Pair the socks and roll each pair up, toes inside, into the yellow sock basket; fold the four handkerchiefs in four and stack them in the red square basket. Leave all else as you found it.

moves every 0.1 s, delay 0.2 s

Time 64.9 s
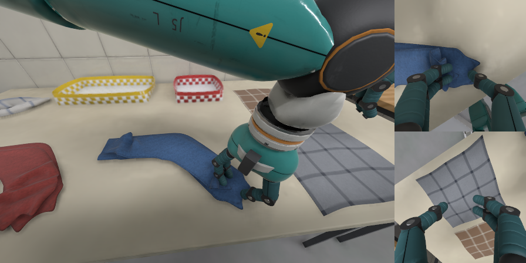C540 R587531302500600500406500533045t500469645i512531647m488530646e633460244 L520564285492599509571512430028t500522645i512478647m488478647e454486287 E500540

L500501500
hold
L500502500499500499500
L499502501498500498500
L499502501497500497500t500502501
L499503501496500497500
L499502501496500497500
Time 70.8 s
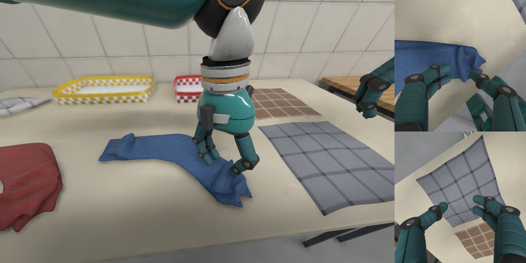C540 R587531302500600500406500533045t500469645i512531647m488530646e633460244 L513555291508599493571490430035t500527645i512475646m488475646e436483288 E500540

L501504498506500506500t500508500
L501506499
L500508499
L500509500
L501509500
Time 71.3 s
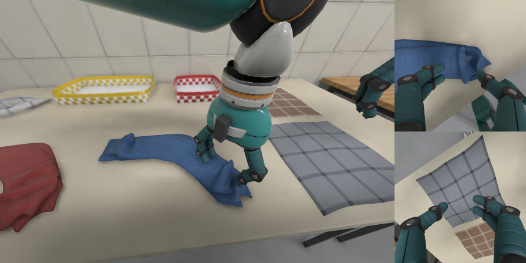C540 R587531302500600500406500533045t500469645i512531647m488530646e633460244 L513557290496600504571505430057t500538645i512464646m488464646e443481289 E500540

L501509499
L501509499
L500510499
L500507500
hold
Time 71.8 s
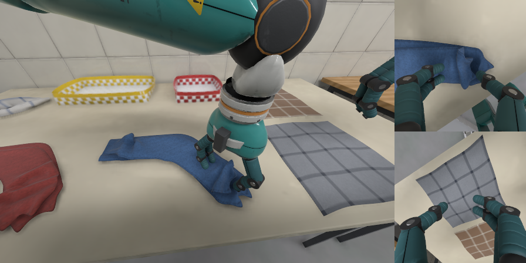C540 R587531302500600500406500533045t500469645i512531647m488530646e633460244 L513562290496600504571505430058t500538645i512464646m488463646e444484288 E500540

hold
hold
L500501500
L500502500
L500503500
L500503500
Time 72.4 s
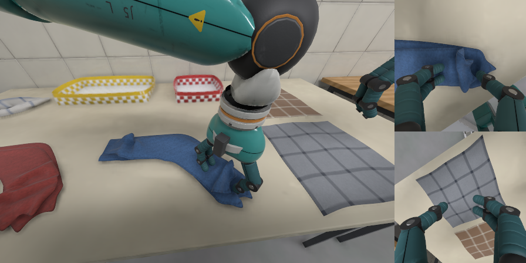C540 R587531302500600500406500533045t500469645i512531647m488530646e633460244 L513564290496600504571505430058t500538645i512464646m488463646e444485288 E500540

L500503500
L500504500
hold
hold
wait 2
Lt500499500m500501500
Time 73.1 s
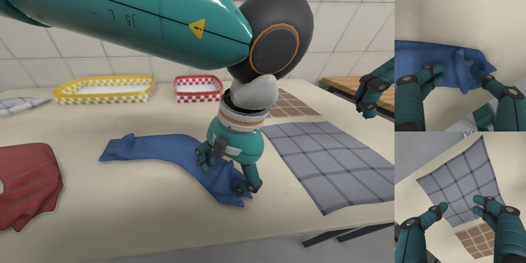C540 R584530302500600500406500533045t500469645i512531647m488530646e630460244 L511564290497600503571505429057t500537645i512463646m488463646e441485288 E500540

L499502500t500494500i500504500m500504500
Lt500499500i500501500m500501500
L499503501t500493500i500506500m500506500
Lt500498500i500503500m500503500
Lt500492499i500506499m500506499
L499502500t500484497i500512498m500512498
Lt500483496i500513498m500513498
L500503500t500486497i500512498m500512498
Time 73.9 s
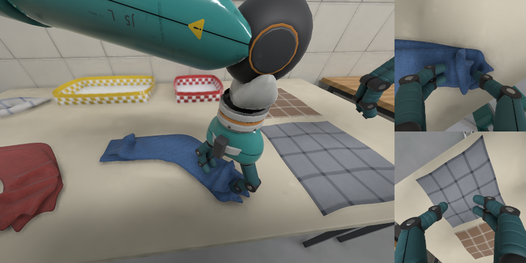C540 R587531302500600500406500533045t500469645i512531647m488530646e633460245 L513565290497600504571505430045t500530644i512469646m488468646e444486288 E500540

L500502500t500494499i500507499m500507499
Lt500499502i500503501m500503501
L500502499t500502502i500500501
L500503500t500503503i500499502m500499502
hold
L500503499
Lt500506501i500497501m500497501
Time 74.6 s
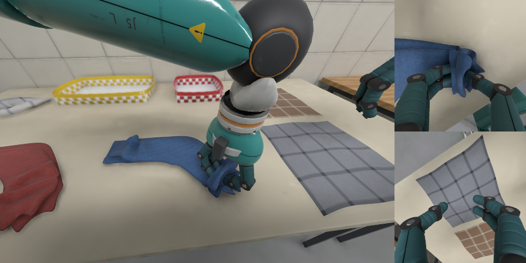C540 R587531302500600500406500533045t500469645i512531647m488530646e633460244 L513565290496600504571506430018t500516643i512481645m488481645e444486288 E500540

L500503500t500510502i500493501m500494501
Lt500512502i500492501m500492501
L499503500t500511502i500492501m500492501
L499503500t500511502i500493501m500493501
Lt500510502i500494501m500495501
Lt500509502m500496501
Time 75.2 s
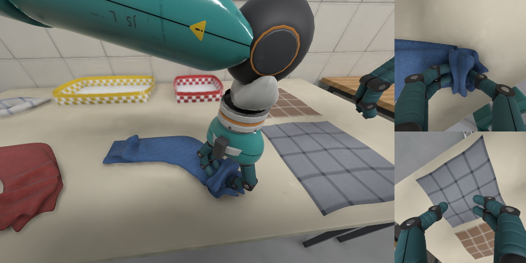C540 R587531302500600500406500533045t500469645i512531647m488530646e633461245 L513565290497600504571505430031t500523644i512476646m488475646e444486288 E500540

L499503499t500503501i500499500m500499500
Lt500494499i500505499m500505499
L500503500t500498500i500504500m500504500
Lt500493499i500505499m500506499
L499502500t500501501i500499501m500500501
Lt500497500i500502500m500503500
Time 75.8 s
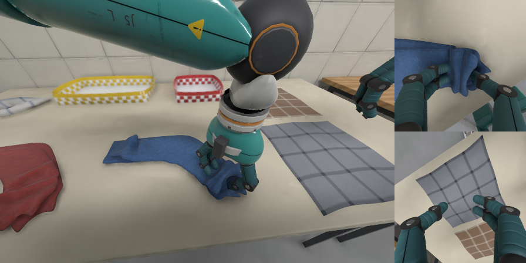C540 R587531302500600500406500533045t500469645i512531647m488530646e633460245 L513565290497600504571505430034t500525644i512474646m488474646e444486288 E500540

Lt500502501i500499501m500499501
L499503500t500499500i500501500m500502500
Lt500492498i500507499m500507499
Lt500501501i500499500m500500501
Lt500497499i500503499m500504499
Lt500502502i500501501m500501501
Lt500496499i500504500m500504499
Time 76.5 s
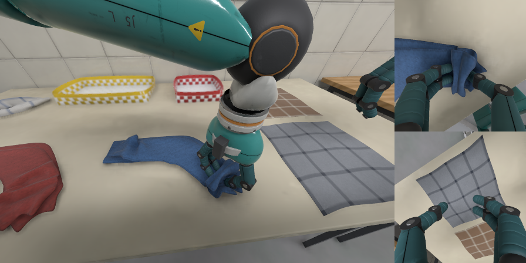C540 R587531302500600500406500533045t500469645i512531647m488530646e633460244 L513565290496600504571505430024t500519644i512479645m488479646e444486288 E500540

L500503500t500489496i500509498m500510497
Lt500500501i500503500m500503500
Lt500500501
L500502499t500494499i500505499m500505499
L500503499t500486495i500511497m500511497
Lt500484493i500513496m500513496
Li500510497
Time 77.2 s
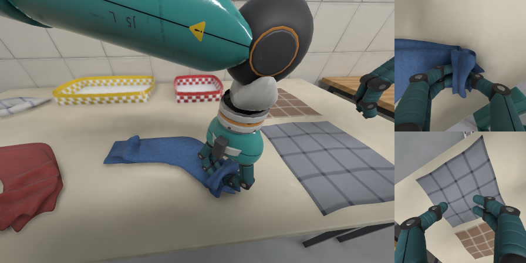C540 R587531302500600500406500533045t500469645i512531647m488530646e633460244 L513565290496600504571505430013t500514643i512484645m488484645e444486288 E500540

Lt500493497i500507498m500507498
L500503499t500496500i500504500m500504500
Lt500499501i500501501m500502501
Lt500501501i500500501m500500501
Lt500498500i500502500m500503500
hold
Lt500495498i500505499m500505499
L500503500t500488494i500510496m500510496
Lt500485492i500512495m500513495
L500502499i500512495
L500502499
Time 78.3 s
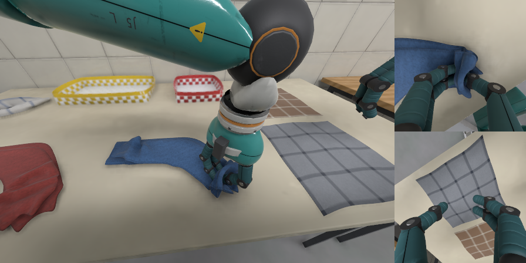C540 R587531302500600500406500533045t500469645i512531647m488530646e633461245 L513565290496600504571506430000t500507643i512490644m488490645e444486288 E500540

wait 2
L499496501495500496500
L498492502491500491500
L496489503489500489500
L496488502489500489500
L497488503489500489500m500512495
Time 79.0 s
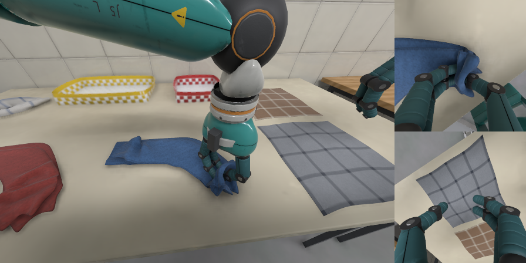C540 R587531302500600500406500533045t500469645i512531647m488530646e633460244 L513563290504600496571494430000t500507643i512491644m488491645e440486288 E500540

L497490503489500490500
L496492504489500490500
L496495505490500490500
L495497506490500490500
L494498506490500490500
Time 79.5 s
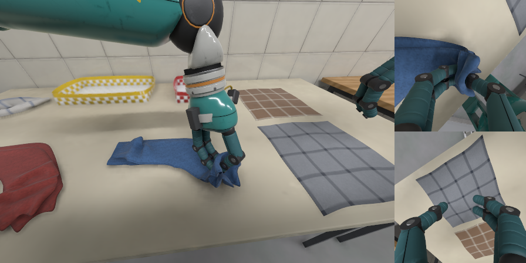C540 R587531302500600500406500533045t500469645i512531647m488530646e633460244 L511557292523594477567467434000t500507643i512492644m488491645e428489286 E500540

L494498506489500490500
L495498506490500490500
L494499506490500490500i500511496
L494500506490500490500
L494502506490500490500t500485492
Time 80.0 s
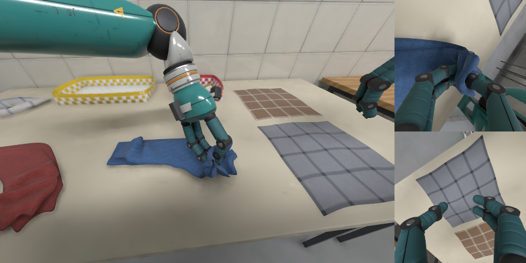C540 R587531302500600500406500533045t500469645i512531647m488530646e633460244 L509556294540583460559444442000t500507643i512492644m488492645e422495282 E500540

L494504506491500490500m500512495
L494505505491500491500
L495506505491500491500
L495506506491500491500i500511495
L494507506491500491500
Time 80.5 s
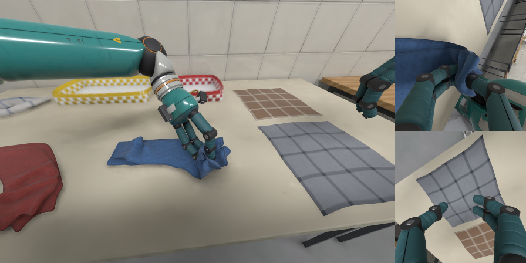C540 R587531302500600500406500533045t500469645i512531647m488530646e633460244 L506557297553566447547425454000t500507643i512492644m488492645e421502279 E500540

L495506506491500491500
L495507505491500492500
L497504503495500495500
hold
L500500500500500500500
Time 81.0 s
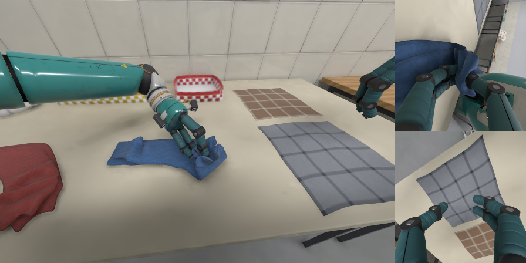C540 R587531302500600500406500533045t500469645i512531647m488530646e633460244 L503560300562547438534412467000t500507643i512493644m488492645e428508277 E500540

hold
hold
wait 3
L498501502499500499500
L496502504
L496502505498500498500
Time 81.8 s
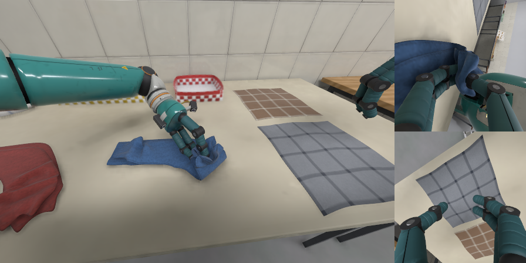C540 R587531302500600500406500533045t500469645i512531647m488530646e633460244 L503560300563547437533412467000t500507643i512493644m488492645e429509277 E500540

L496501505
L497501503t500489495i500507497m500508497
L498500502t500500499i500499500m500499500
L498499501t500508502i500493502m500494502
L499498501t500510502i500491502m500492502
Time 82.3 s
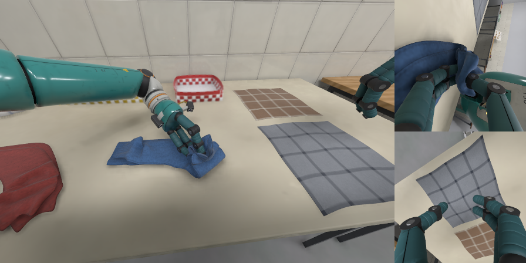C540 R587531302500600500406500533045t500469645i512531647m488530646e633460244 L501560302564544437531410469000t500508643i512493644m488492645e431509278 E500540

L499499501t500513502i500488502m500489502
L499499501t500507501i500494501m500494501
L498498502t500506500i500493500m500493500
L497497504t500503500i500494500m500494500
L495497506501500501500t500503500i500493500m500493500
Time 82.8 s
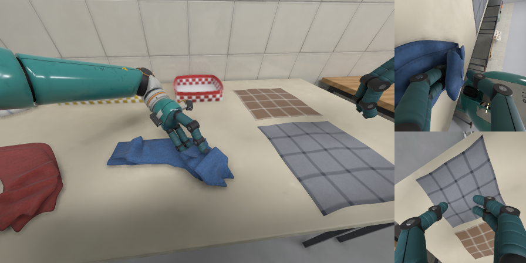C540 R587531302500600500406500533045t500469645i512531647m488530646e633460244 L500560303564544436531410469021t500520645i512482647m488482647e431508278 E500540

L493496507t500503500i500493500m500493500
L490495509502500502500i500494500
L490494510502500502500t500503500
L491493509502500502500t500502500i500500501m500500499
L493493507503500503500t500502500i500501500m500501500
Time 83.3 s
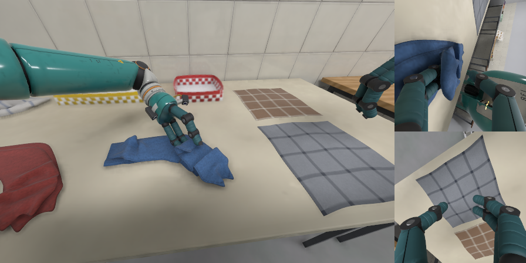C540 R587531302500600500406500533045t500469645i512531647m488530646e633460244 L497557306563547438533412467034t500525645i512473646m488474647e431506279 E500540

L495491505506500507500
L497490503510500510500t500502500i500499500m500499500
L499489500511500511500i500499500m500499500
L501488498511500511500t500502500i500498500m500498500
L501487498512500511500
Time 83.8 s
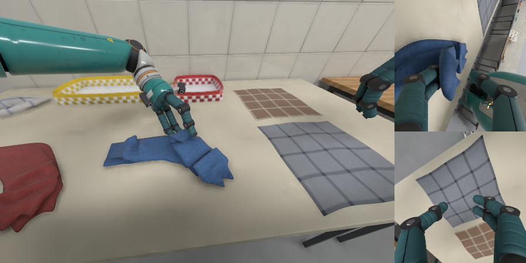C540 R587531302500600500406500533045t500469645i512531647m488530646e633460244 L494553309556561444543421457037t500527645i512473647m488474646e425501281 E500540

L501488498512500512500t500502500i500498500m500497500
L501488499511500512500t500502500m500498500
L502488499511500511500t500503500i500498500m500497500
L502488499511500511500t500502500
L501489498511500511500m500499500
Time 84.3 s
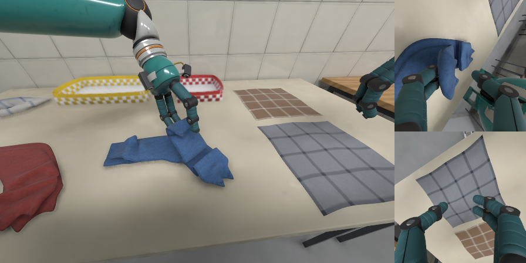C540 R587531302500600500406500533045t500469645i512531647m488530646e633460244 L494547309541582459558442443042t500530645i512471647m488471647e417491282 E500540

L500492499507500507500
hold
hold
hold
hold
